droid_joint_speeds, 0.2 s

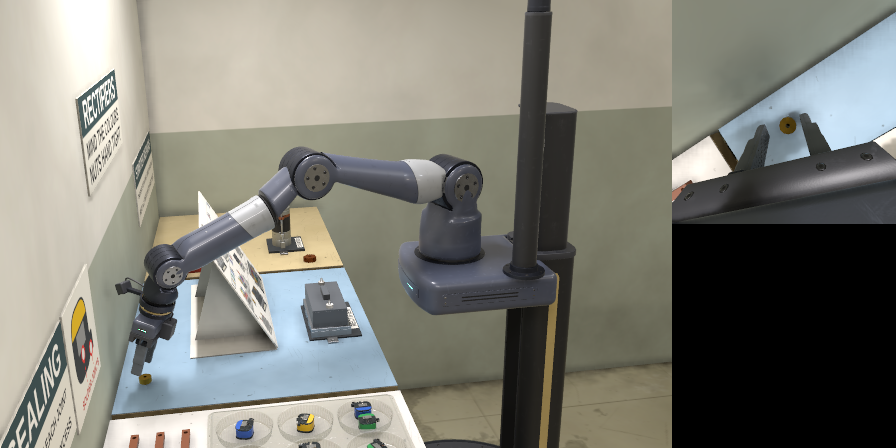R joints -18 84 26 -13 55 40, 761 185 49, 31 -9 -95, -29 -96 0, 44. Torso joints 581. Base. Camera 560 1570 771, -14 -94 -31, -99 15 -2

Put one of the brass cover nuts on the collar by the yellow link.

[0.00, 0.04, -0.01, 0.00, -0.04, 0.00, 0.60, 0.000, 0.000, 0.000, 0.00]
